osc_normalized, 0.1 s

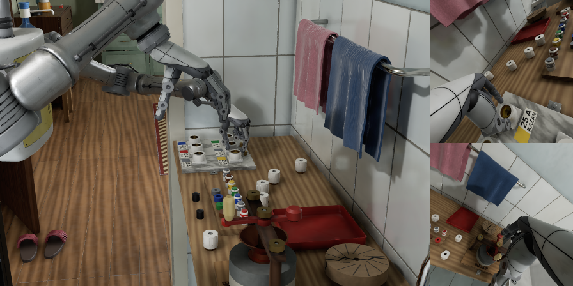R 536 -289 1168, 0 0 -100, 100 0 0, 104, tips 9 -10 133, 25 112 135, 7 113 135, -11 113 131. L 622 388 840, 0 0 -100, -92 39 0, 22, tips 14 -24 134, 17 -78 135, 7 -47 77, -11 -43 68. Base. Camera 625 -1321 1492, -4 94 -35, 100 4 0

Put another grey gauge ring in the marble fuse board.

[0.000, 0.000, 0.000, 0.000, 0.000, 0.000, -1.00, 0.000, 0.000, 0.000, 0.000, 0.000, 0.000, 0.000, 0.000, 0.000, 0.000, 0.000, 0.000, -0.005, -0.030, 0.056, 0.000, 0.001, -0.007, 0.56, 0.000, 0.000, 0.000, 0.000, 0.000, 0.000, -0.001, 0.001, 0.006, 0.000, 0.000, 0.000, 0.000, 0.000, 0.000]
